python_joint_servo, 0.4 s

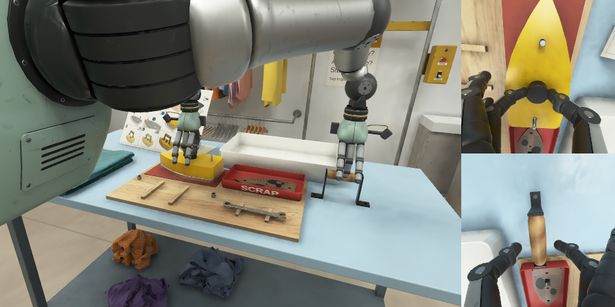R joints 106 41 -134 50 -71 30 -79, 626 -512 108, -1 0 -100, -100 2 1, 50, tips 0 -35 145, 23 103 129, 0 33 147, -23 102 129. L joints 101 -4 -118 59 -69 24 -25, 622 -20 90, 1 -2 -100, 100 -1 1, 26, tips 0 22 144, 23 -78 145, 0 -22 146, -23 -80 145. Torso joints 707. Base. Camera -168 -405 417, 89 28 -35, 31 -95 3
right.servo_j([1.845, 0.709, -2.339, 0.876, -1.241, 0.526, -1.377])
right.gripper.move(0.050)
right.move_thumb(0.000, -0.035, 0.145)
right.move_index(0.023, 0.103, 0.129)
right.move_middle(0.000, 0.033, 0.147)
right.move_ring(-0.023, 0.102, 0.129)
left.servo_j([1.759, -0.072, -2.065, 1.027, -1.196, 0.413, -0.443])
left.gripper.move(0.026)
left.move_thumb(0.000, 0.022, 0.144)
left.move_index(0.023, -0.078, 0.145)
left.move_middle(0.000, -0.022, 0.146)
left.move_ring(-0.023, -0.080, 0.145)
torso.move(0.707)
base.move(0.000, 0.000, 0.000)

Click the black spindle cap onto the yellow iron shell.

right.servo_j([1.792, 0.706, -2.312, 0.853, -1.220, 0.509, -1.378])
right.move_index(0.023, 0.102, 0.129)
left.servo_j([1.747, -0.077, -2.071, 1.017, -1.189, 0.411, -0.447])
left.gripper.move(0.011)
left.move_thumb(0.000, -0.007, 0.130)
left.move_middle(0.000, 0.022, 0.120)
left.move_ring(-0.023, -0.079, 0.145)
